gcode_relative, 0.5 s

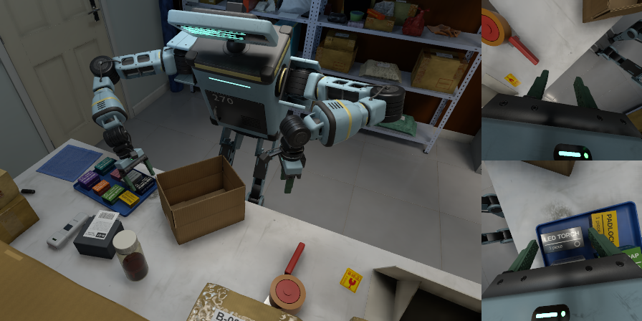R 459 -252 812, 7 45 -89, 99 -14 1, 98. L 422 324 1011, 0 0 -100, -87 -49 0, 50. Base. Camera 1121 451 1729, -69 -28 -67, -40 92 2

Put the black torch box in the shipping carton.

T1 G91 G1 X0.3 Y0.0 Z-11.9 A0.0 B0.0 C0.0 S94.5
